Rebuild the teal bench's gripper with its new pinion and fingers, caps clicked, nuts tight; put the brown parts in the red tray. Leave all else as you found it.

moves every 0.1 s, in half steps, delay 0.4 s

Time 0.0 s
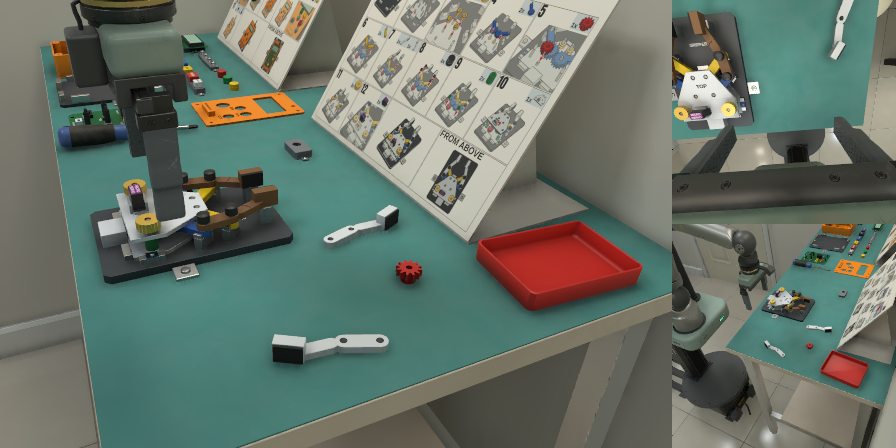C531 R464557358500600500543500410110e388483311

hold
R500496500
R500486500e500486500
R500472500e500470500
R500460500e500460500
R500450500e500458500
R500450500e500458500
R500456500e500458500
R500458500e500458500
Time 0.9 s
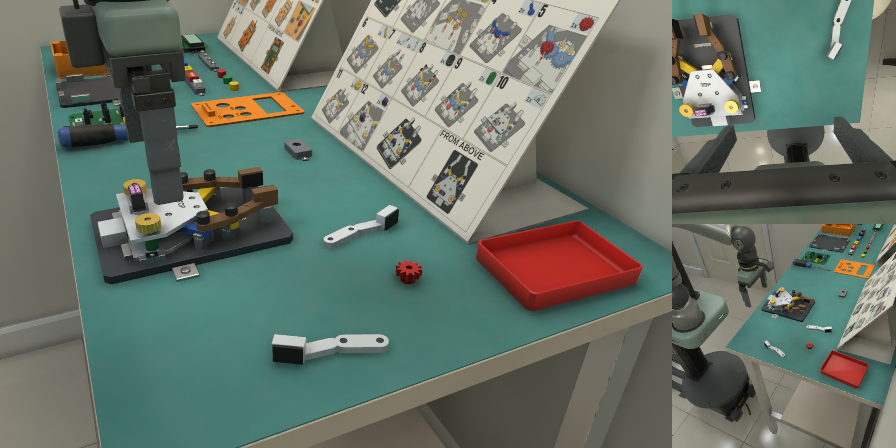C531 R464552358500600500543500410110e388480311

R500458500e500458500
R500460500e500458500
R500460500e500458500
R500458500e500458500
R500460500e500458500
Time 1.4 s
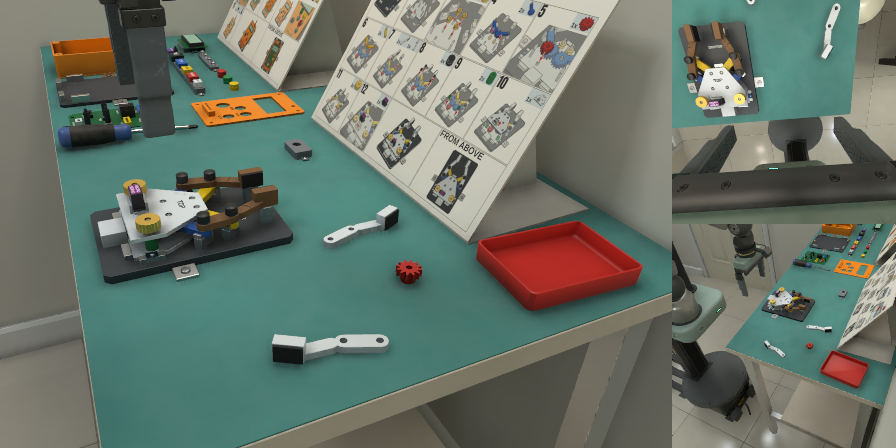C531 R464539358500600500543500410110e388468311

R500462500e500458500
R500468500e503458501
R500480500e503470501
hold
hold
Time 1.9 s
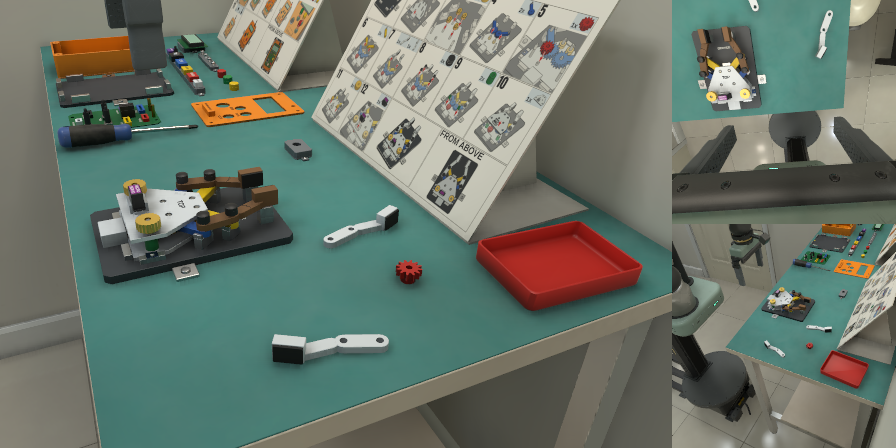C531 R464528358500600500543500410110e388456311

hold
hold
hold
R501504506500492500500
R500510513500482500500
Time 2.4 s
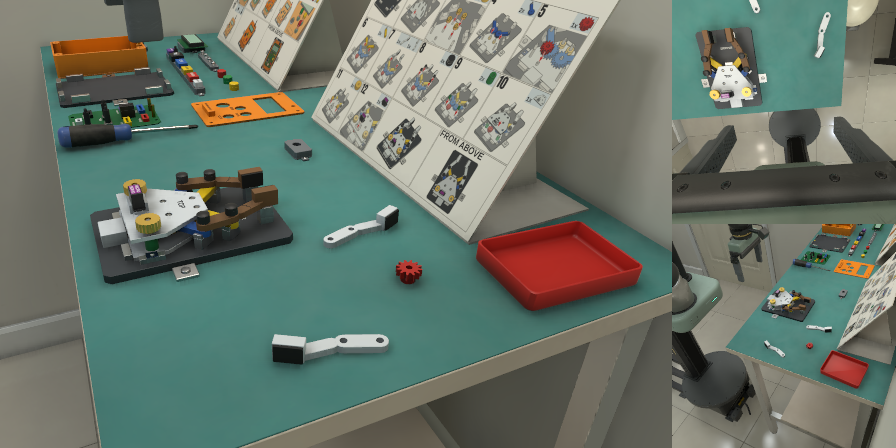C531 R464525358500600500543500410110e388450311

R498518523500468500500
R498526532500454500500
R497536546500440500500
R497546555500428500500
R495556555500424500500
R495564555500424500500
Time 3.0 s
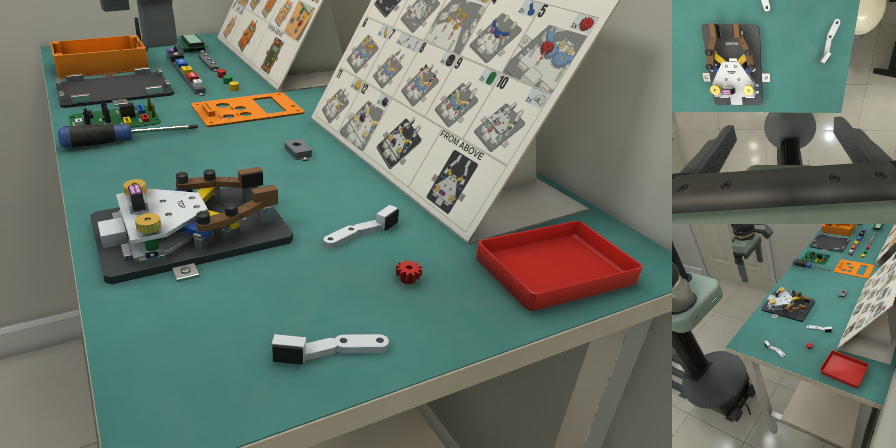C531 R464527361500600500555500416110e389451312

R496570553500428500500
R497576550502430499500
R496580548502434499500
R497580546500440500500
R498570538500448500500
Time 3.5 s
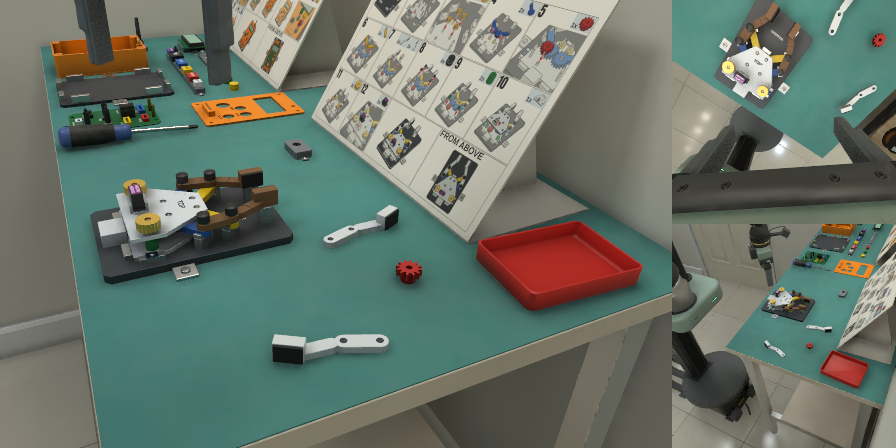C531 R463540375500600500595500468110e398453319

R498554529502458499500
R497536521502472499500
R498522514500484500500
R501510506500492500500
R500502500
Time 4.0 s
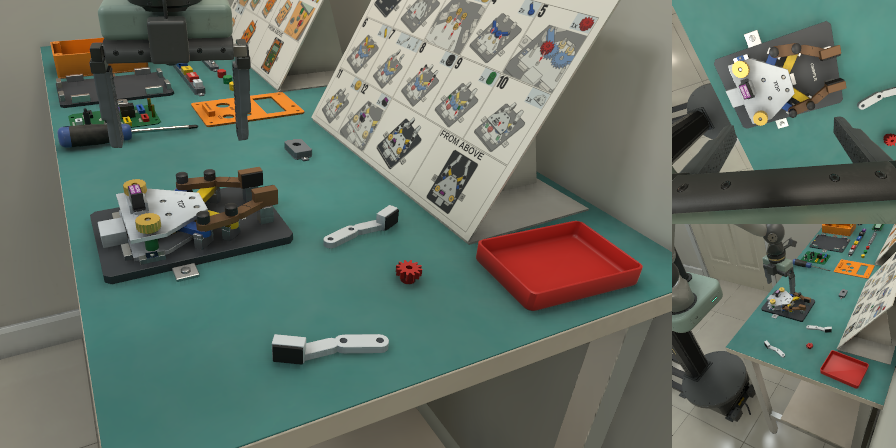C531 R462561388500600499596501527110e410460328

hold
R500500500
R502502499500500500460
R504508494500496500460
R509516487500492500460
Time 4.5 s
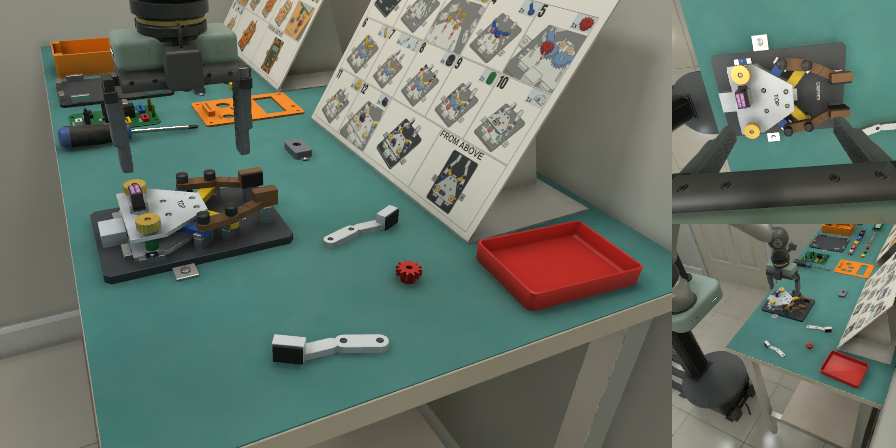C531 R462567391500600500591500542110e414462330

R516528477500486500460
R519536469500480500466
R516532473500482500500
R510522484502488499500
R506510493
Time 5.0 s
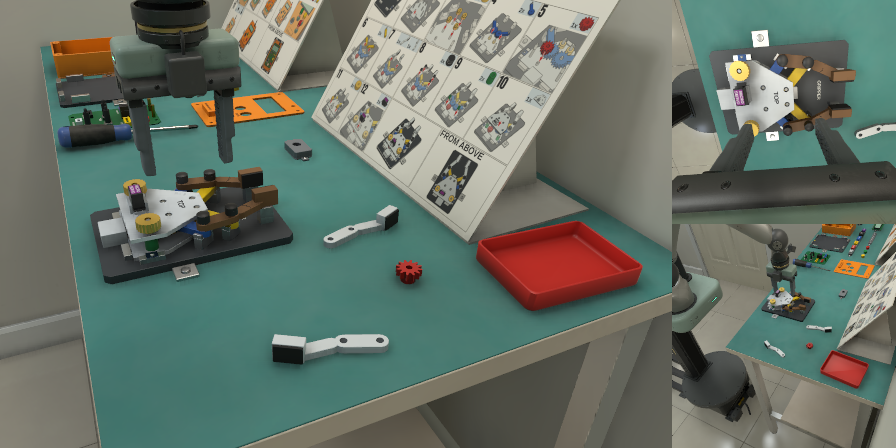C531 R463569390500600500589500545055e415463330

R503502496
hold
hold
R500506500
R500514500498500501500
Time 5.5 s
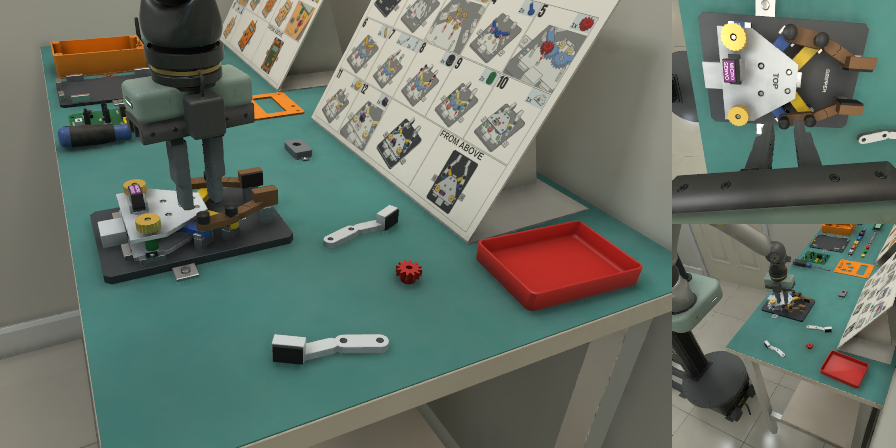C531 R466576384500600501583500556021e418464328

R500522500
R500524500
R500518500
R500512500
R500508500
hold
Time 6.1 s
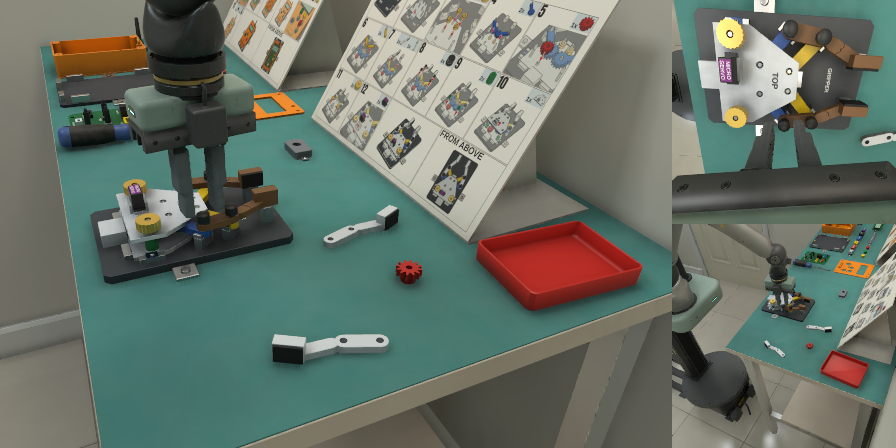C531 R466579384500600500583501556021e420465329

hold
R498502501500500500479
hold
hold
hold
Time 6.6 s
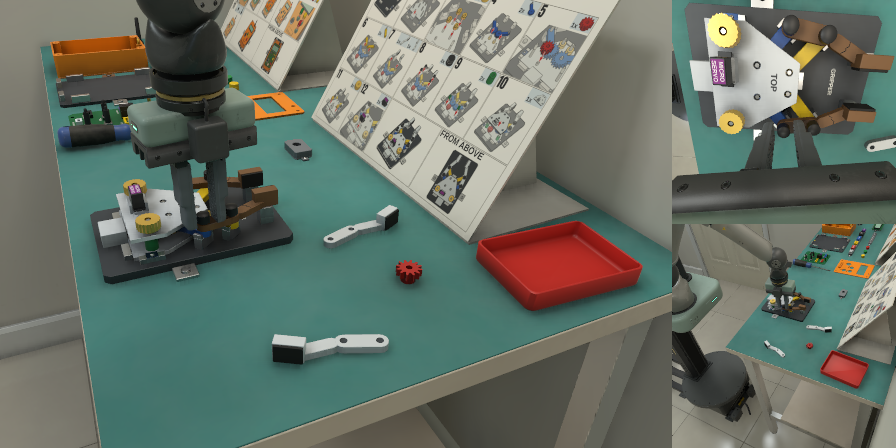C531 R466582384500600500583500556021e421466330

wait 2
R500500500495500504500
R500500500494500510500
R500500500493500512500
R499502498493500512500
R500500500492500511500
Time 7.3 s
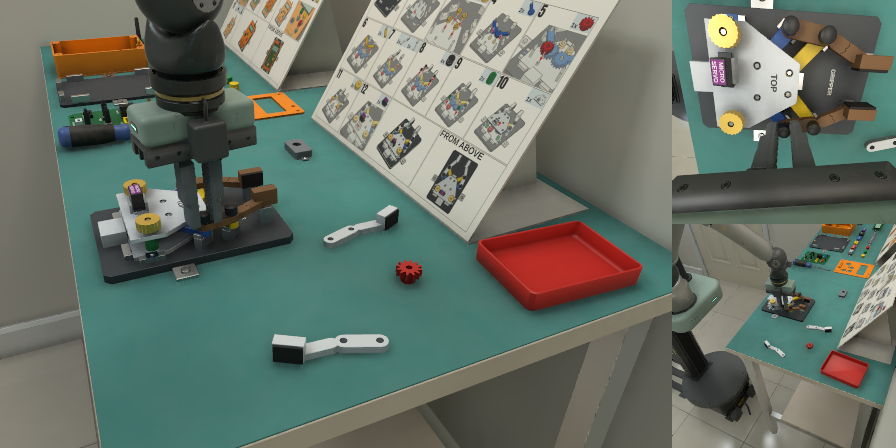C531 R466582384500600500583501556013e421466330

R500500500493500508500
R500500500498500501500
R500500500506500493500
R500498500511500486500
R500496500512500483500
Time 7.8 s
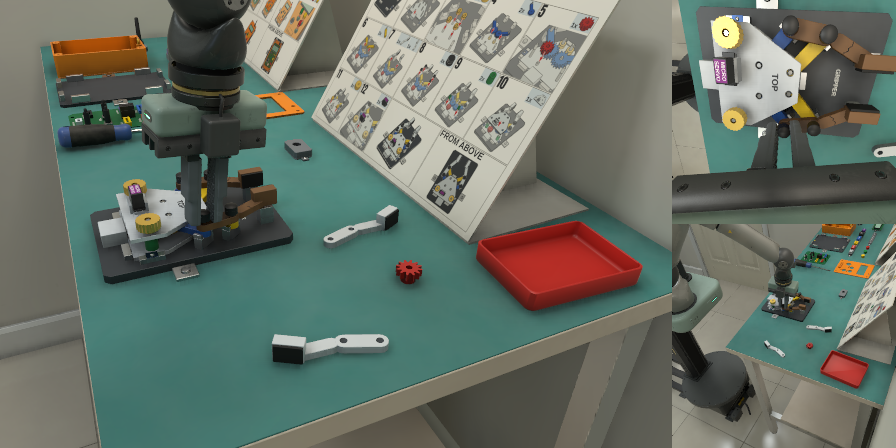C531 R466581384489599493582513555013e425470332

R500496500507500488500
hold
R500500500502500499500
hold
hold
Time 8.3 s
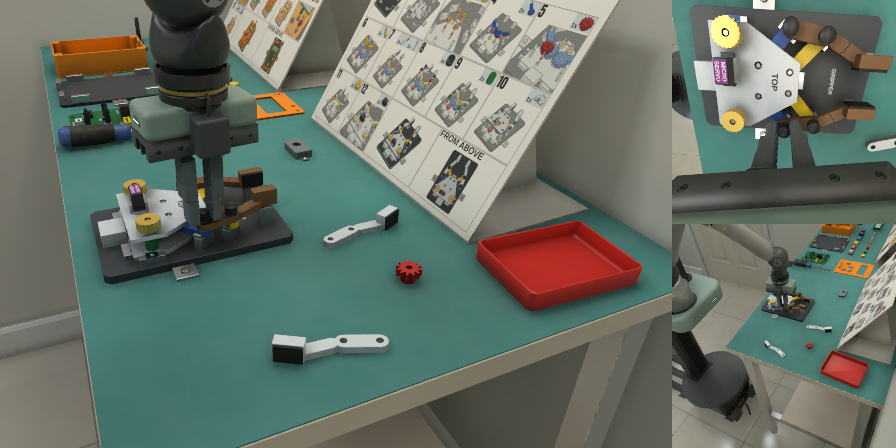C531 R466581384499600499583502556013e422467330

hold
R500496500
R503490496
R511484486
R522484472
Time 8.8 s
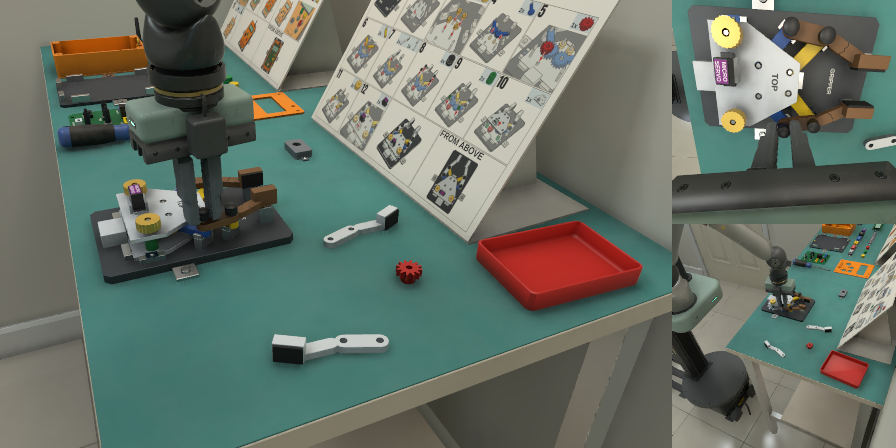C531 R466581384500600500583500556013e420466329

R533502458
R538526453
R528546465
R513552481
R506546493
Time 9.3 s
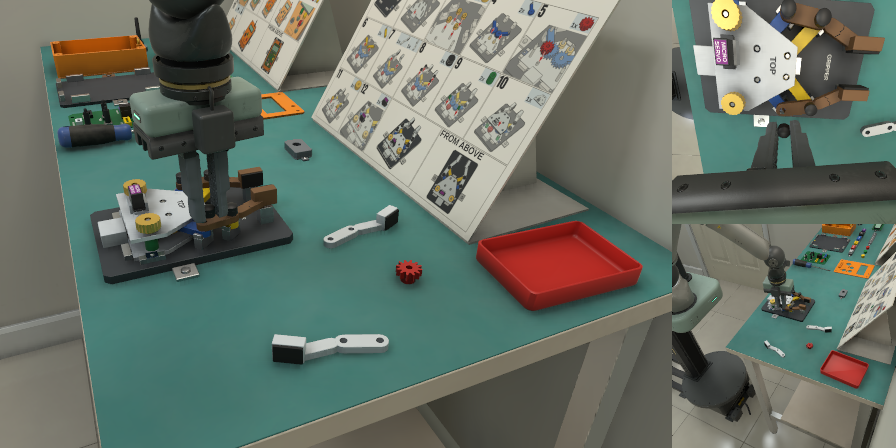C531 R470578379500600500583500556013e420465327

R503534496
R500520500
R498510501
hold
hold
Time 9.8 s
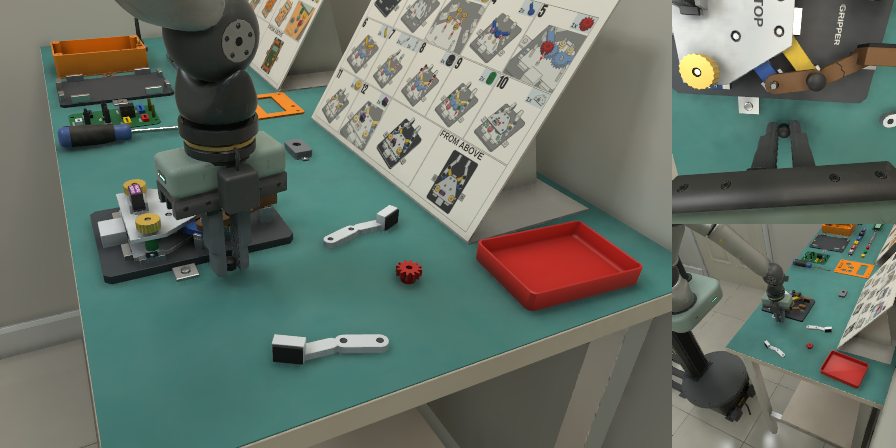C531 R475589373500600500583500556013e427469326

R500500500500500500510
R500500500500500500508
hold
hold
hold
R500496500
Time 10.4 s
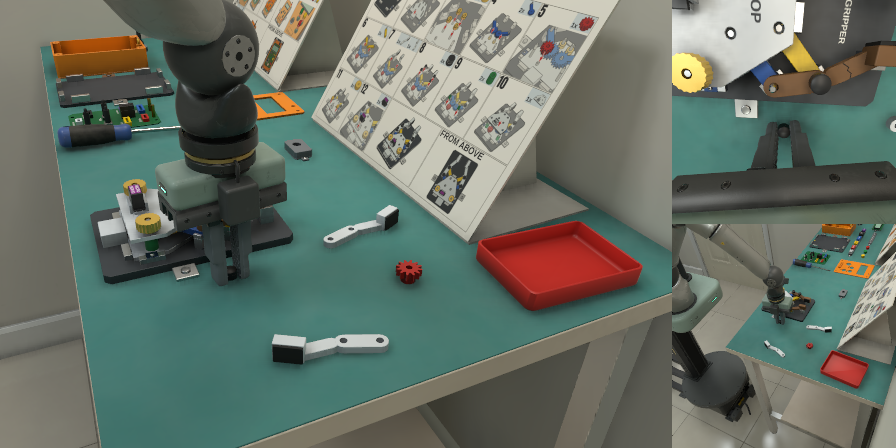C531 R475591373500600500583500556021e428470327

R500488500
R501476502
R499466503
R499452512
R499444525
R494454547
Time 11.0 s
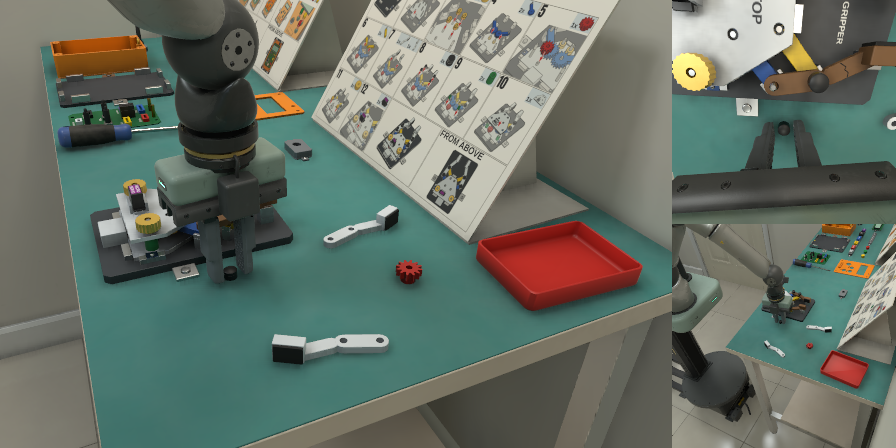C531 R475590373500600500583500556021e427470327

R491470566
R493486561
R495494542
R499498521
hold
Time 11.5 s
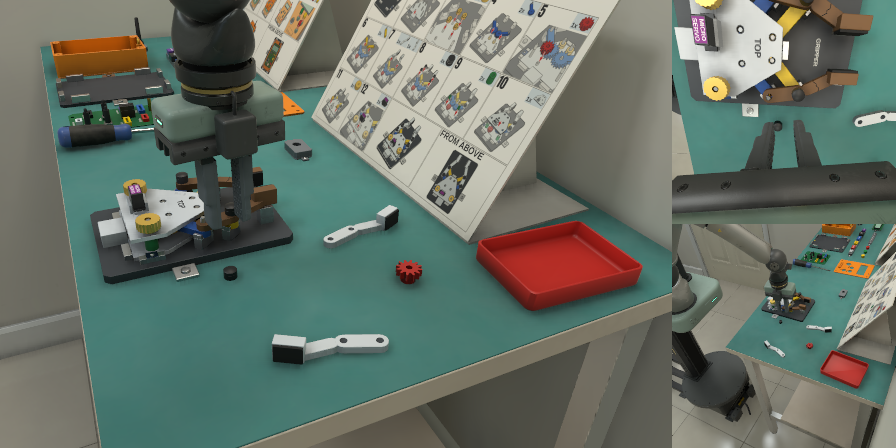C531 R474577381500600500583500556021e423466326

hold
hold
R500506500
R500514500
R500522500
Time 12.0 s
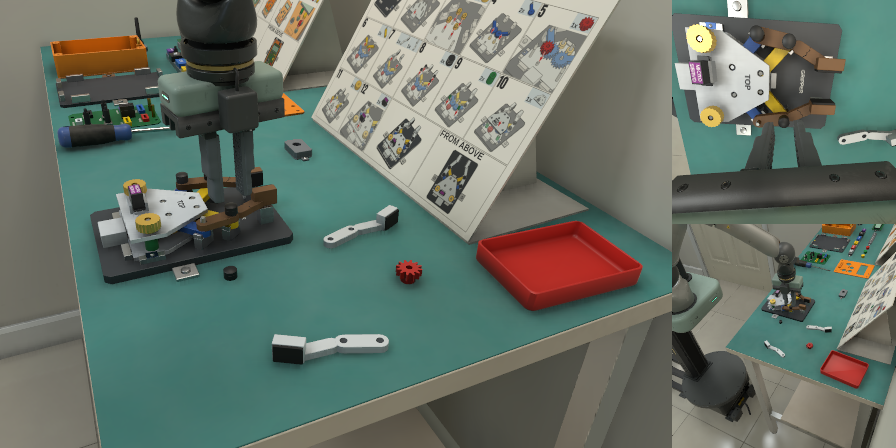C531 R473576388500600500583500556021e423468331

R498524501
R497520499
R500514500
hold
hold
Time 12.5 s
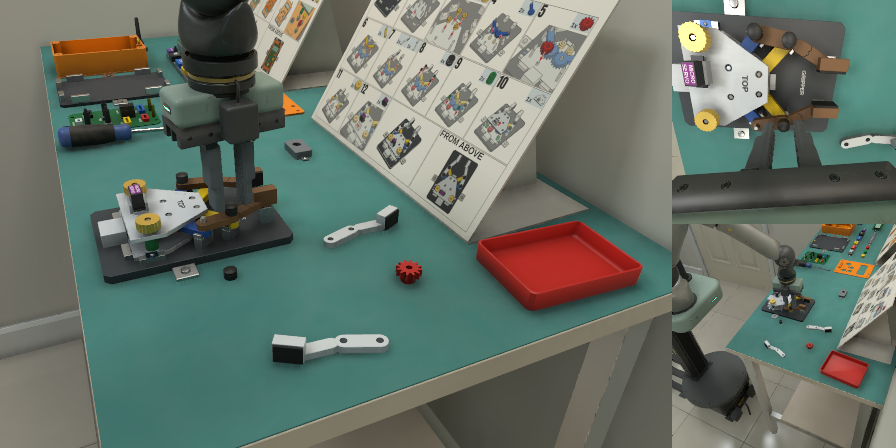C531 R473579388500600500583500556021e424469331

R500502500500498500479
hold
hold
hold
hold
hold
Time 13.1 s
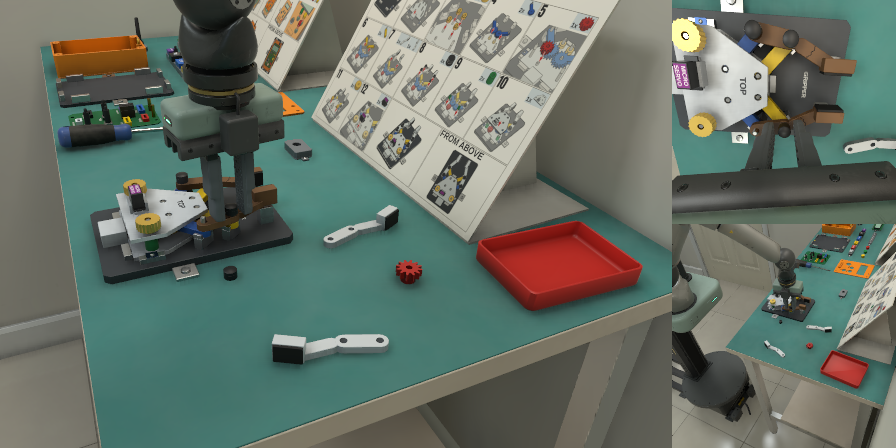C531 R473582388500600500583500556021e426470332

hold
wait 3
R500502500495500504500
R500500500493500508500
R500500500492500511500
R500500500493500512500
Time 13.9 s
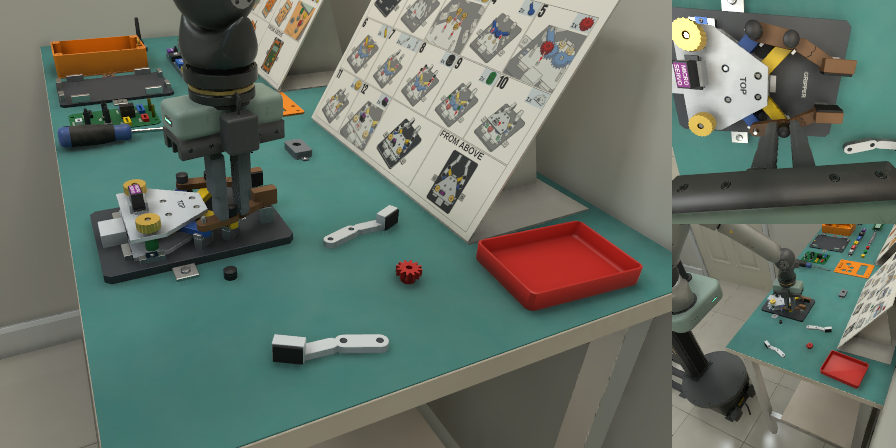C531 R473582388500600500583500556013e426470332

R500502500493500512500
R500502500494500510500
R500500500498500501500
R500500500506500493500
R500498500510500484500
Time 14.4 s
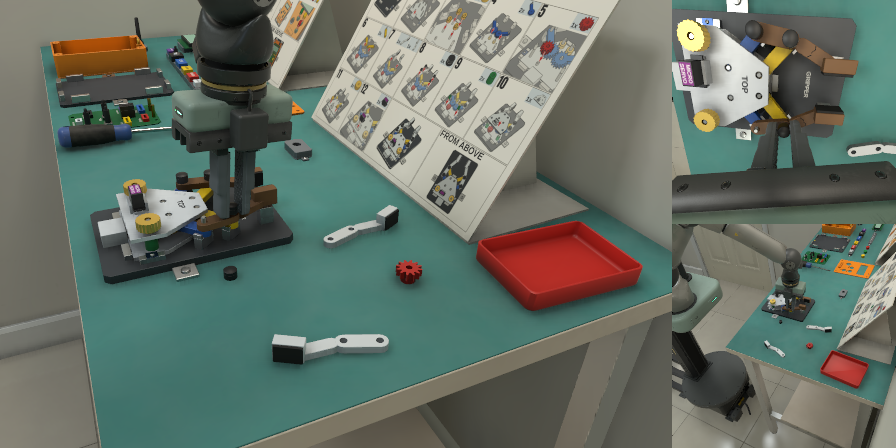C531 R473581388492600495582509556013e428473334

R500496500513502481500
R498496501509500487500
hold
hold
hold
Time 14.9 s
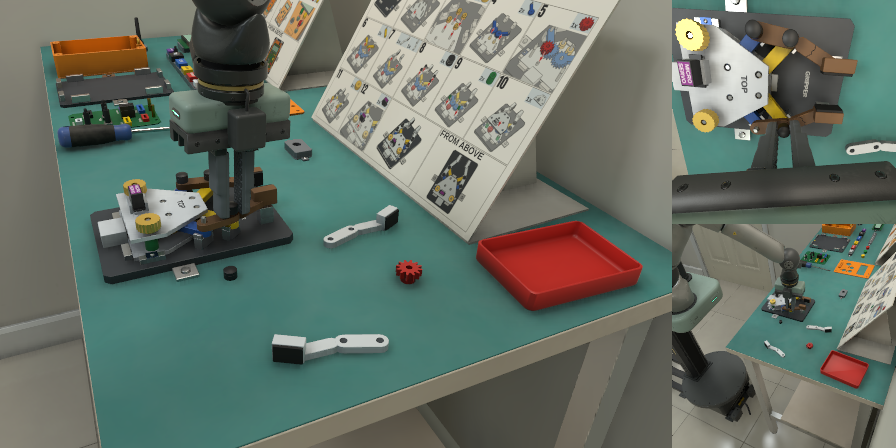C531 R473581388497600497583504556013e428472333

hold
R500496500
R503490496
R513482485
R526482470
R539502455
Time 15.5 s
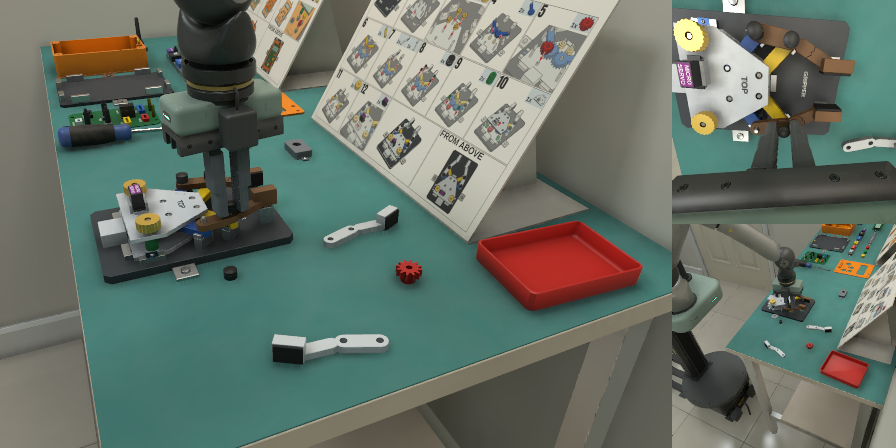C531 R473581388500600500583500556013e425470332

R543526451
R533546462
R517554479
R505548491
R503534496
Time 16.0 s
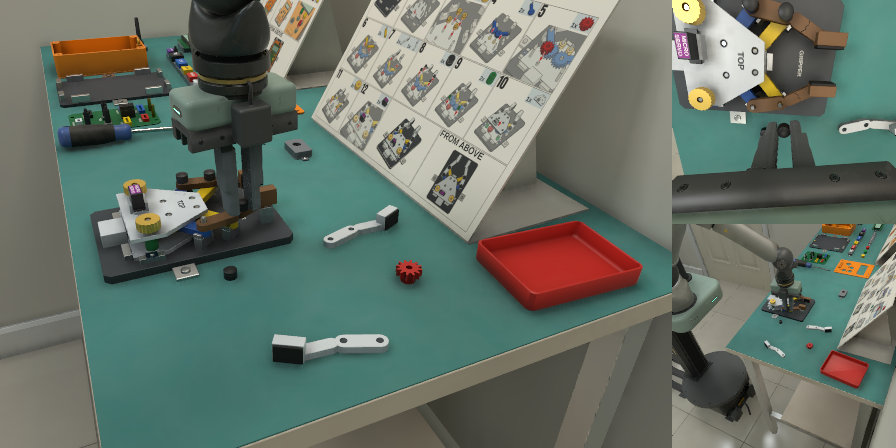C531 R478578382500600500583500556013e426469328

R500520500
R500510500
R500504500
hold
hold
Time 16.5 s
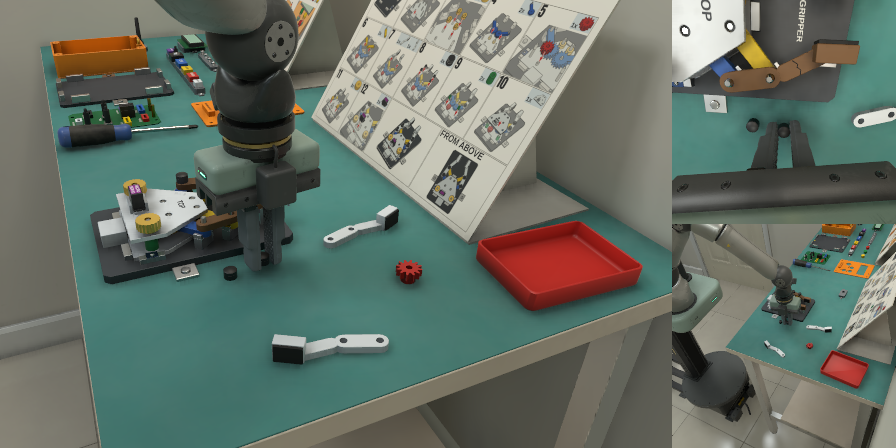C531 R483590376500600500583500556013e432474328

R501500502500500500510
R501500502500500500508
hold
hold
R500498500
R500494500
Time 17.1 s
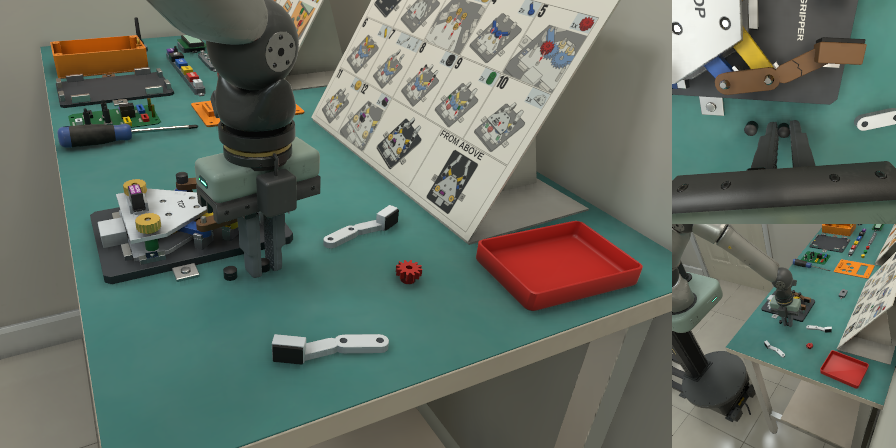C531 R483591377500600500583500556015e433474329

R500484500
R500472500
R495460504500502500500
R493450512500504500500
R481448531500508500500
R467460551500514500500
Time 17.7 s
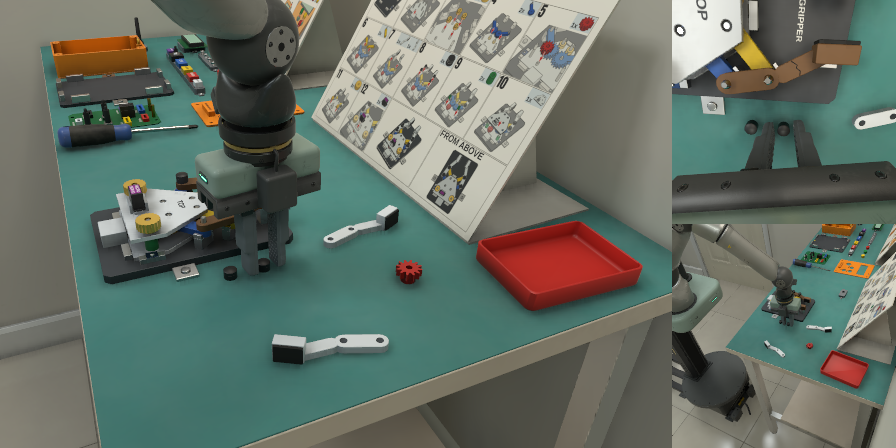C531 R483590377500600500583500556021e432474328

R456476570500520500500
R450490581500524500500
R448498587500524500500
R449500584500522500500
R457500569501518502500
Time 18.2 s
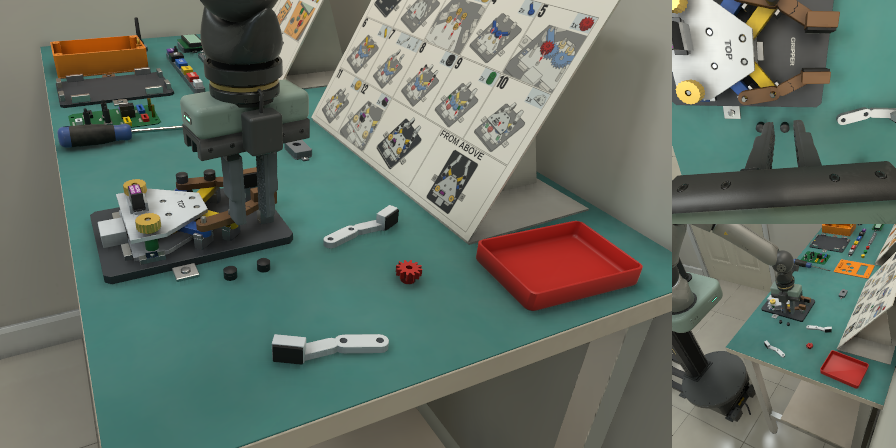C531 R479578383501600500586500551021e426469329

R470498549500514500500
R483500526500508500500
R494500510
hold
hold
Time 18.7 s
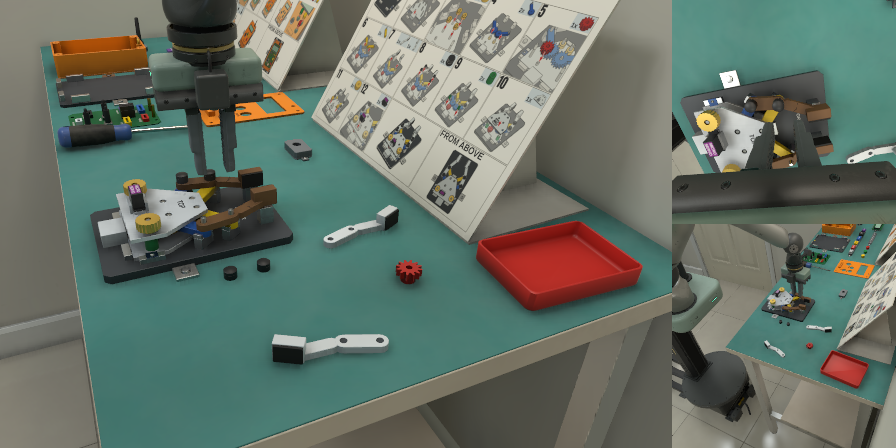C531 R466576404500600500594500533021e421471341

R500506500
R500514500
R500520500
R500524500
R500520500
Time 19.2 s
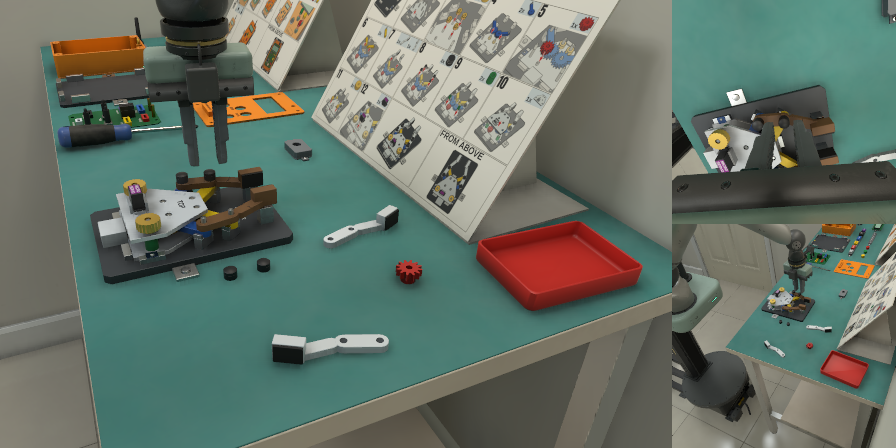C531 R463576409500600500596500528021e420472343

R500514500
hold
hold
R500502500500500500479
hold
